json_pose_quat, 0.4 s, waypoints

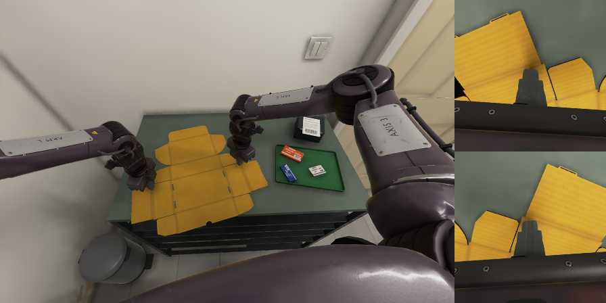R 534 -192 32, 0 0 -100, -90 -43 0, 0. L 520 174 31, 0 0 -100, 91 -42 0, 0. Base. Head -16 52. Camera 127 -21 671, 59 -17 -79, -27 -96 0
{"right": {"position": [0.534, -0.192, 0.032], "rotation": [0.001, 0.845, -0.534, 0.000], "gripper": 0.000}, "left": {"position": [0.520, 0.174, 0.031], "rotation": [0.001, 0.842, 0.540, 0.001], "gripper": 0.000}, "base": [0.000, 0.000, 0.000], "head": [-0.278, 0.909]}

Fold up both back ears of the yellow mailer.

{"right": {"position": [0.572, -0.207, 0.016]}, "left": {"position": [0.567, 0.190, 0.016], "rotation": [0.000, 0.842, 0.540, 0.000], "gripper": 0.001}}
